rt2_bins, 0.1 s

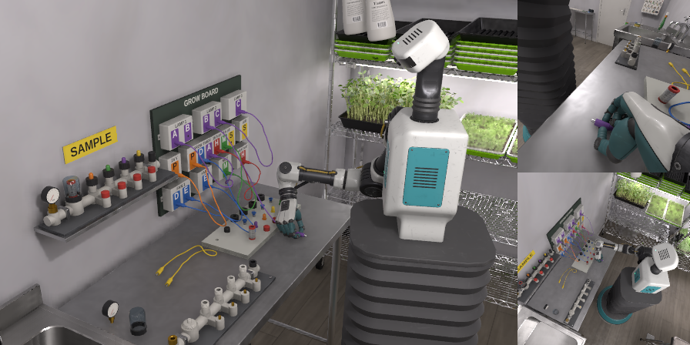R 314 -328 -5, -41 13 -90, 29 96 1, 2, tips 18 32 105, 19 55 107, 6 44 73, -10 40 65, -21 39 58. Base. Camera 177 1337 975, 15 -90 -40, -99 -17 0

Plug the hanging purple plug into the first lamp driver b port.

0 128 128 129 128 128 128 255 128 129 128 128 127 128 128 128 127 128 128 128 128 128 127 128 128 128
